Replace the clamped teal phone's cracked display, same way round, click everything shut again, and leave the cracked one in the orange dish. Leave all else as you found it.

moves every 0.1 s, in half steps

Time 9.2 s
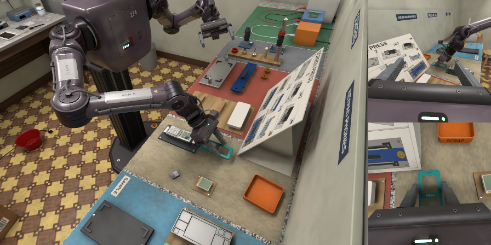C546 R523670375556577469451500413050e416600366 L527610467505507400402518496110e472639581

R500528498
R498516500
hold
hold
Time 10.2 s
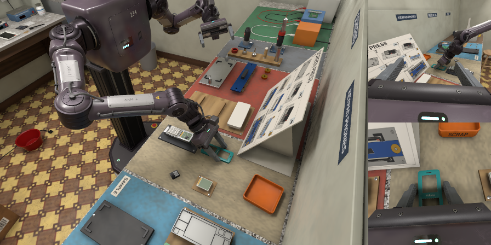C546 R523675375556577469451500413059e416601367 L527610467505507400402518496110e472639581

hold
R496494500
R494486501
R489476505
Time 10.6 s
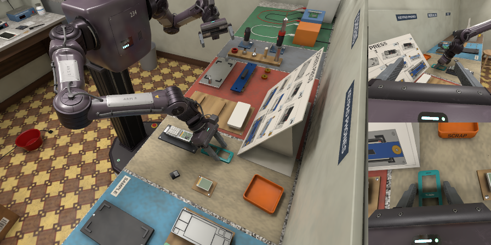C546 R523673375556577469451500413059e416601366 L527610467505507400402518496110e472639581

R470468517
R449466528500500500489e470480487
R430466538
R419468547500500498500
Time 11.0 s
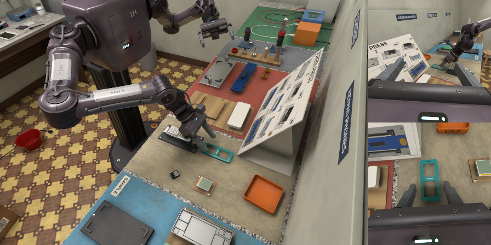C546 R511666382557576469452500413059e409597364 L527610467505507400402518496110e472638581

R413472550
R411474550498500498500
R411478550
R413484550500502498500
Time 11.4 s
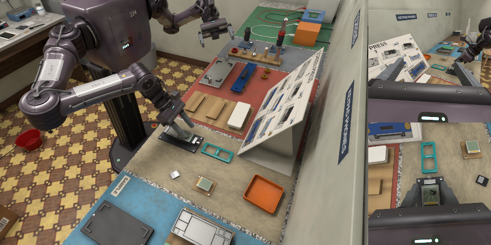C546 R491660393558575468452500413048e398596362 L527610467505507400402518496110e472638581

R426490542
R441496533500500500500
R462506520e494498503
R481514510
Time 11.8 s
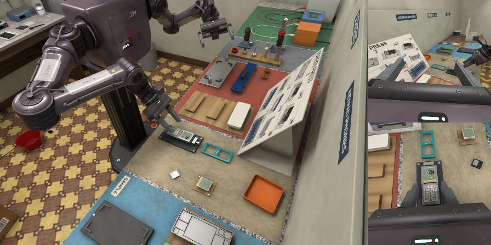C546 R480661399559574468451500413048e394596362 L527610467505507400402518496110e472638581

R492510505
R496504502
hold
hold
R500512500
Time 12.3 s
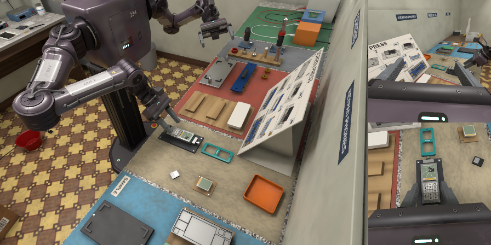C546 R480662399558575468451500413048e394597362 L527610467505507400402519496110e472638581

R500524500
R498524500
R498514500
R498506500
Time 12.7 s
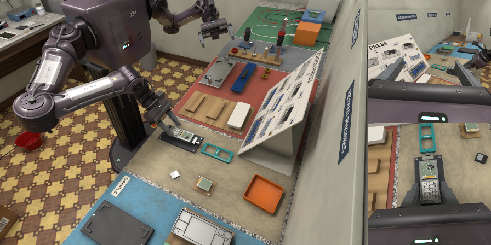C546 R480666399558575468451500413048e392599362 L527610467505507400402518496110e472638581

hold
hold
R498498502498500500484
hold
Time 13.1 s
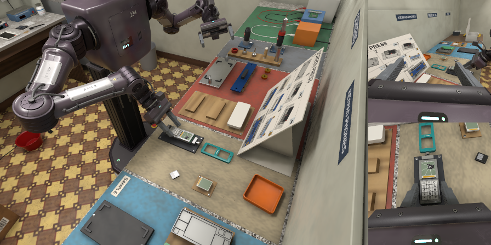C546 R480667399558575467451500413048e392599362 L527610467505507400402518496110e472638581

hold
hold
hold
R498500500
R498498500500500500497
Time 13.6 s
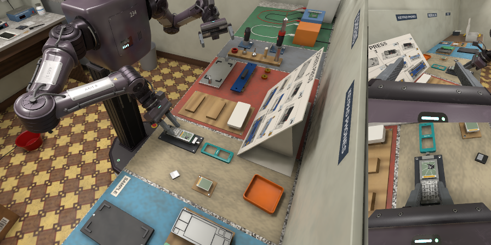C546 R480667399558574467451500413034e393599362 L527610467505507400402518496110e472638581

R498488500
R494476497
R476474486
R457478473
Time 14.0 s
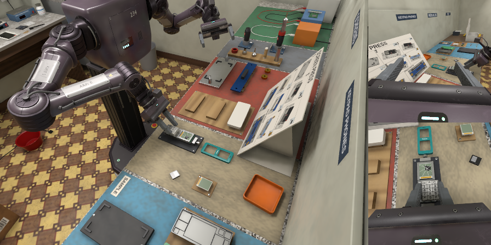C546 R477662397558575467451499413034e390597362 L527611467505507400402518496110e472638581

R439494460
R431510453502500500500
R439528458
R452542467
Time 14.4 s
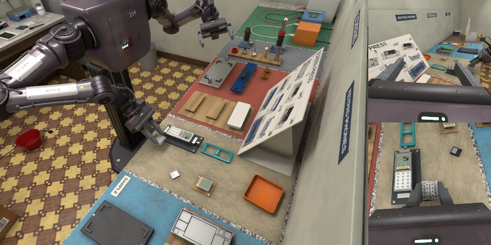C546 R464666388558575468451500413034e361592369 L526610467505507400402519496110e472638581

R472546479
R489540491
R496528498498500498500
R498516500
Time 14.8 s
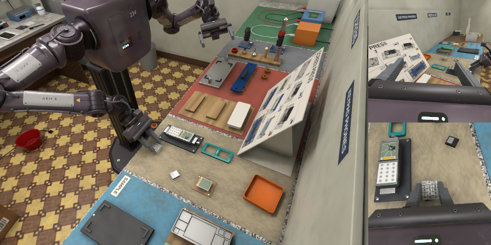C546 R461674385558575467451500413034e355592372 L527610466505507400402518496110e472638581

R498506502
hold
hold
R498500500500500500510
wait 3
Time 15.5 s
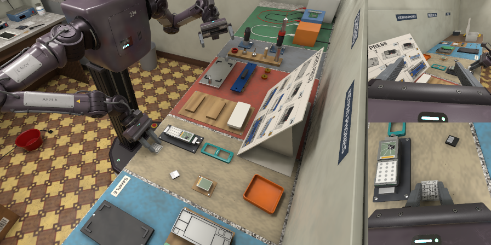C546 R461675385558574467451500413034e355593372 L527610467505507400402518496110e472638581

hold
hold
R500496502
R500484502
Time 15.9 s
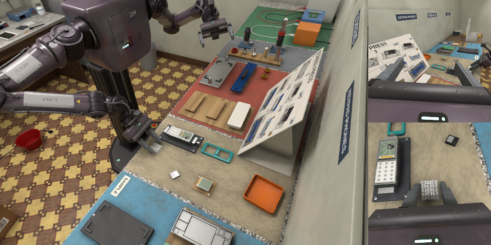C546 R461675385558574467451500413044e355593372 L527610466505507400402519496110e472638581

R502470502
R513454505502498500500
R529444507502500502512
R556448512
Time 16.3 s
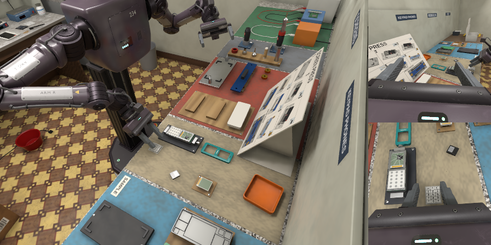C546 R464666386558575468451501413044e358592370 L526610467505507400402519496110e472638581

R582458513500500502500e635510451
R596476516500500504500e656506459
R594494518e644506476
R580506517502502502500
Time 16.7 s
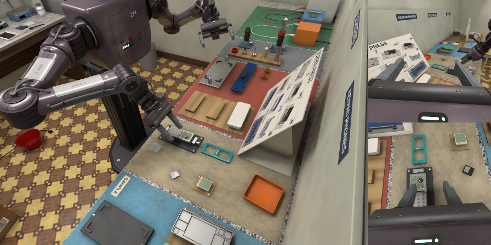C546 R484660389557576468451500413056e388594362 L527611466505507400402518496110e472638581

R562512513502500502500
R537514508
R517516504500500500500
hold
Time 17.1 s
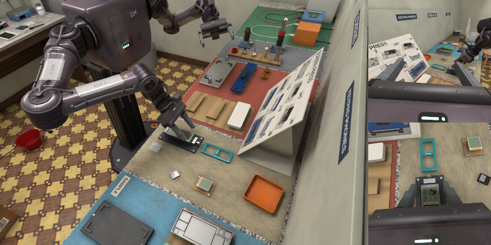C546 R494664391556577469451500413056e400596362 L527610467505507400402518496110e472638581

R498502500
hold
hold
R498508500
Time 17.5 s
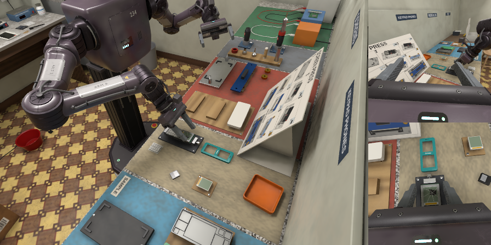C546 R494664391556577469451500413056e400596362 L527610467505507400402518496110e472638581

R498518500
R498518500
R498512500
R498506500
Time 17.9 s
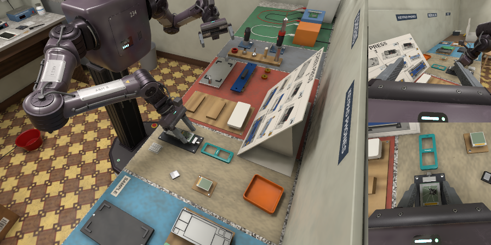C546 R494668391556577469451500413056e399598363 L527610467505507400402518496110e472638581

hold
hold
R498498500500500500460
R498498500500500500460
R498498500500500500460
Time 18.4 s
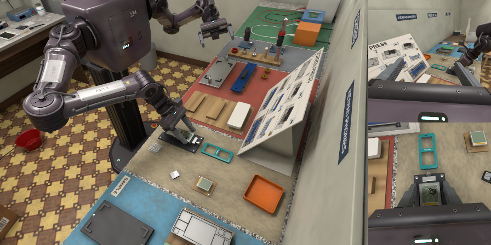C546 R494668391556577469451500413053e399598363 L527610467505507400402518496110e472638581

R498498502500500500460
R498498500500500500490
R498498500500500500490
R498498500498500500490
R498492500
R498486500
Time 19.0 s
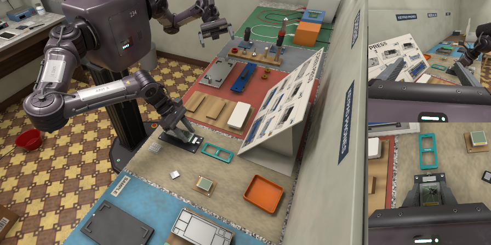C546 R494668391556577469451500413044e399598363 L527610467505507400402518496110e472639581

R498480500
R498482502500500500500
R498482500
R498482500
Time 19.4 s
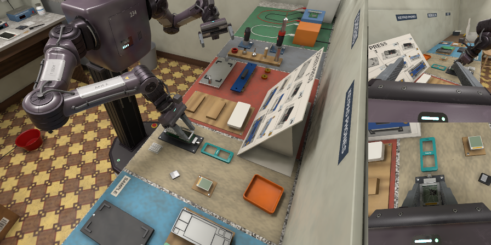C546 R494664391556577469451500413044e400596362 L527610467505507400402518496110e472638581

R498488500
hold
hold
R502498482
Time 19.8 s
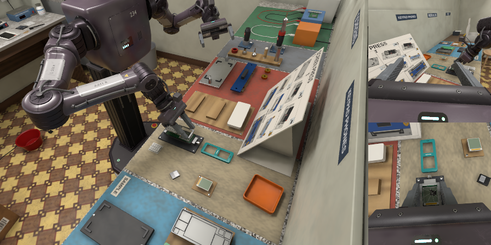C546 R494662391556577469451500413044e400596362 L527610467505507400402518496110e472638581

R506496461
R508498441
R510500426
R511508420
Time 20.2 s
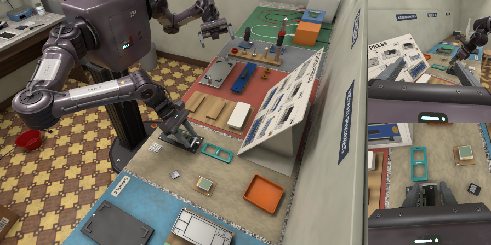C546 R496662379555577469451500413044e394595362 L527610467505507400402518496110e472638581

R513516420
R513530430
R508540445
R502542466
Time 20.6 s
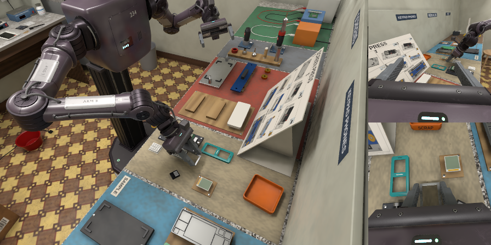C546 R500669364555577469451500413044e390597362 L527610467505507400402518496110e472638581

R500536484e506506501
R500526496
R500512500
hold
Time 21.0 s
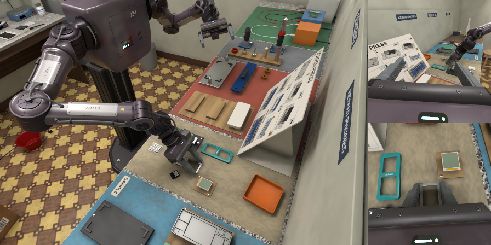C546 R500675361556577469451500413044e391598362 L527610467505507400402519496110e472638581

R498500502
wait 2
R498500502500500500510
R498500502500500500508
hold
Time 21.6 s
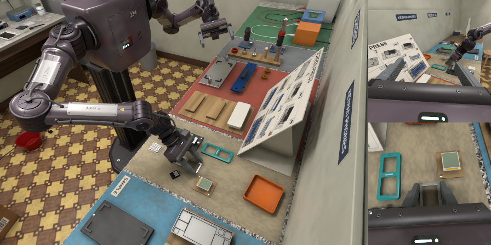C546 R500675361556577469451500413052e390598362 L527610467505507400402518496110e472638581

hold
hold
hold
R498492500
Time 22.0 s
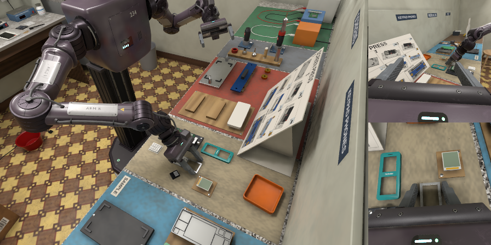C546 R500675362556577469451500413052e391598362 L527610467505507400402519496110e472638581

R498480502
R495468513
R491460531498500498500
R486458554497500494500
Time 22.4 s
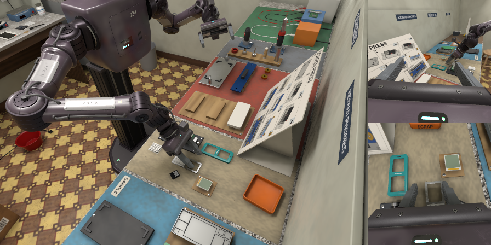C546 R499668366557576468451500413052e389596362 L527610466505507400402519496110e472638581

R480458573495500492500
R477464581495500490500
R477472585495500490500
R478482579495500492500
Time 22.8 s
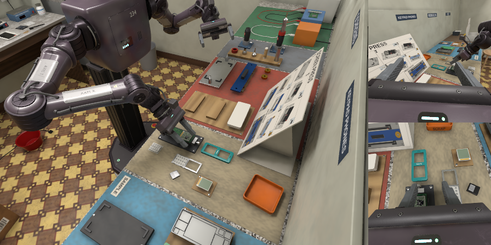C546 R494661384562570465451500413052e389596362 L526610467505507400402519496110e472638581

R483490568495500494500
R487502548497500494500
R492512523e506504501
R495514509
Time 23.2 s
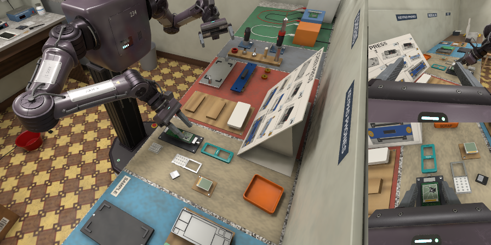C546 R492662393564568464451500413052e392598362 L527610467505507400402518496110e472638581

hold
hold
hold
R498512500
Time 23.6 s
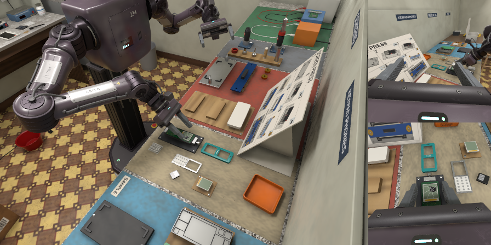C546 R492663393564568464451500413052e392598362 L527610467505507400402518496110e472638581

R498524500
R498522500
R498516502
hold
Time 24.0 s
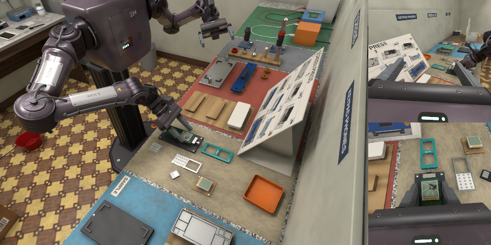C546 R492668393564568464451500413052e392600362 L527610467505507400402518496110e472638581

R498500500
hold
R498498500500500500481
hold
hold
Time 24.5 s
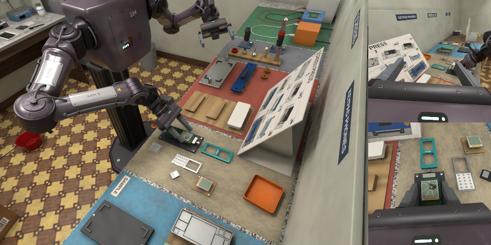C546 R492668393564568464451500413052e392600362 L527610467505507400402518496110e472638581

hold
hold
hold
R498492500
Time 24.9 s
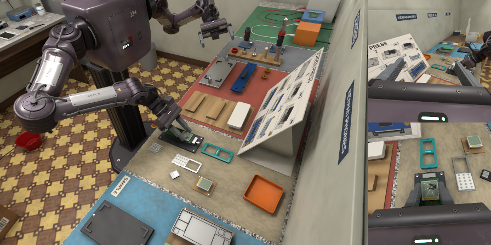C546 R492668393564568464451500413036e392600362 L527610467505507400402518496110e472638581

R500480500500500500496
R511474489
R531478470
R549486450500502500500
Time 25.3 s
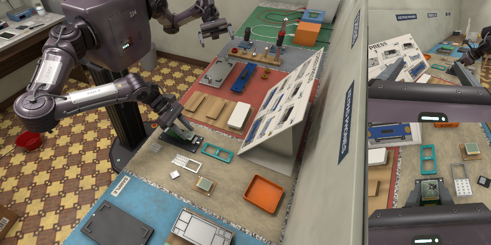C546 R495663390564568464451500413036e393599362 L527610467505507400402519496110e472638581

R563490435
R571492428500502500500e534490500
R571494428
R571496430500502498500
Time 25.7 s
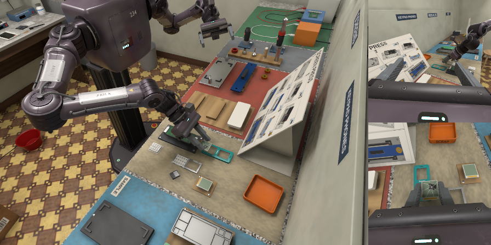C546 R510662374563569463450500414036e400597362 L527610467505507400402518496110e472638581

R571496430500504498500
R571500428
R571502428
R571502428500502500500
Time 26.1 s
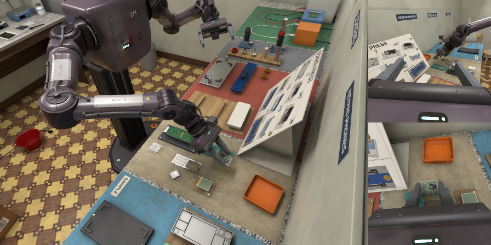C546 R527663358562568462448500414036e411598364 L527610467505507400402518496110e472638581

R571502428
R571504428498502498500e571500526
R569506430498502498500
R562506437
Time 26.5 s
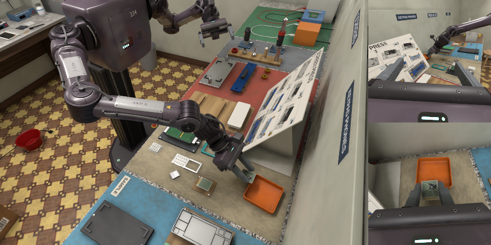C546 R543664342562568461447500415036e426598370 L527610467505507400402519496110e472638581

R549510448500502500500
R534512464
R516516482
R503514494
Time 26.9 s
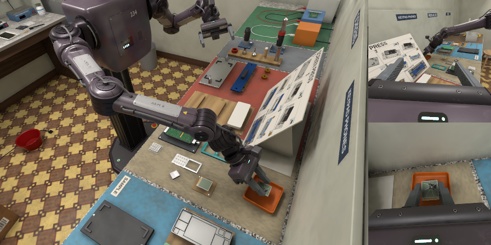C546 R552667334561569461446500416036e437600377 L527611467505507400402518496110e472638581

hold
hold
hold
hold
R500518498500502498500
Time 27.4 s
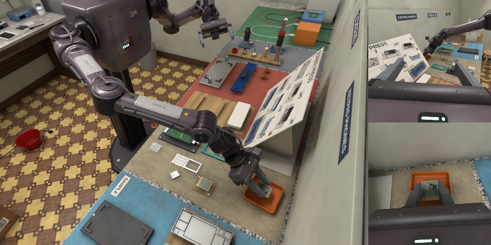C546 R552668334562568461446500416036e437601378 L527610467505507400402518496110e472638581

R502534496
R500530498
R498516498
R496506500
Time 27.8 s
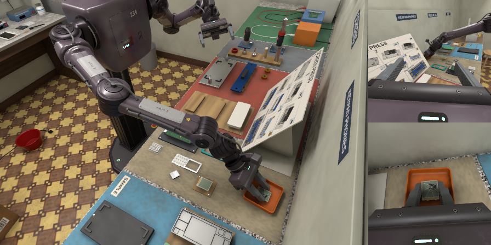C546 R553674333562568460445500416036e440604380 L527610467505507400402518496110e472638581

R496500502
hold
hold
R496500502500500500510
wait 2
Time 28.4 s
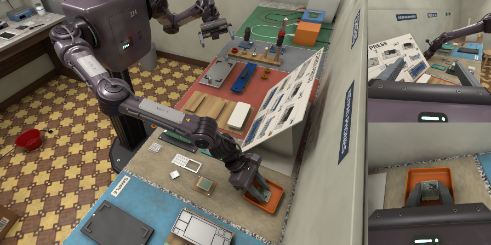C546 R553674333562568460445500416036e439604380 L527610467505507400402518496110e472638581

hold
hold
hold
R498492498
R498480500
